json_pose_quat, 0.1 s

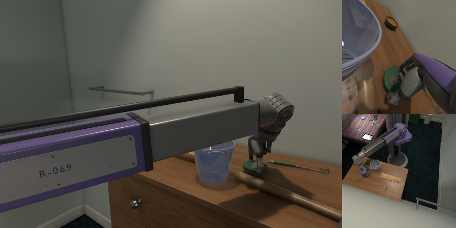R 410 -693 980, -5 1 -100, 98 -18 -5, 46, tips 15 2 122, 15 93 121, 6 33 75, -8 29 68, -17 31 60. Camera -267 -350 1313, 97 -10 -22, -11 -99 -2
{"arm": {"position": [0.410, -0.693, 0.980], "rotation": [0.020, -0.767, -0.642, 0.014], "gripper": 0.046, "thumb": [0.015, 0.002, 0.122], "index": [0.015, 0.093, 0.121], "middle": [0.006, 0.033, 0.075], "ring": [-0.008, 0.029, 0.068], "little": [-0.017, 0.031, 0.060]}}

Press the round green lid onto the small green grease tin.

{"arm": {"position": [0.425, -0.687, 1.022], "rotation": [0.021, -0.769, -0.638, 0.013], "gripper": 0.030, "thumb": [0.015, 0.007, 0.122], "index": [0.015, 0.088, 0.122], "middle": [0.006, 0.033, 0.074], "ring": [-0.008, 0.029, 0.066], "little": [-0.016, 0.031, 0.060]}}
